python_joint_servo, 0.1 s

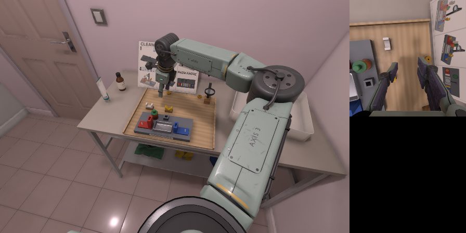R joints 26 105 -92 90 -81 73 -22, 793 235 106, 19 19 -96, 98 -7 18, 46. Torso joints 547. Camera 232 21 569, 65 18 -74, 26 -96 0
arm.servo_j([0.450, 1.825, -1.613, 1.572, -1.410, 1.267, -0.387])
arm.gripper.move(0.046)
torso.move(0.547)

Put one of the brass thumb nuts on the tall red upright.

arm.servo_j([0.286, 1.776, -1.653, 1.250, -1.380, 1.401, -0.933])
